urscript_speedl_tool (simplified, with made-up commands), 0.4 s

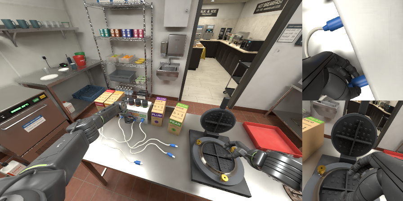R 353 479 232, -32 92 22, 56 0 83, 32, tips 13 17 104, 19 62 106, 5 62 105, -8 34 55, -17 33 50. L -136 624 565, 80 59 14, 60 -80 -3, 12, tips 11 -27 103, 20 -52 105, 4 -51 104, -9 -36 48, -19 -35 43. Base. Camera 682, 0 60 80, 100 0 0

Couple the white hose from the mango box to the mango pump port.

right: speedl(in_tool([-0.002, -0.003, -0.002, 0.00, 0.00, 0.00]), a=5)
right: rq_move(153)
right: set_thumb([0.000, 0.000, 0.000])
right: set_index([0.000, 0.000, 0.000])
right: set_middle([0.000, 0.000, 0.000])
right: set_ring([0.000, 0.000, 0.000])
right: set_little([0.000, 0.000, 0.000])
left: speedl(in_tool([0.015, 0.005, 0.006, 0.00, 0.00, 0.00]), a=5)
left: rq_move(255)
left: set_thumb([0.003, -0.031, -0.030])
left: set_index([-0.004, 0.009, -0.006])
left: set_middle([0.000, 0.019, -0.014])
left: set_ring([0.000, 0.000, -0.003])
left: set_little([0.000, 0.000, 0.000])
set_base([-0.001, 0.000, 0.002])
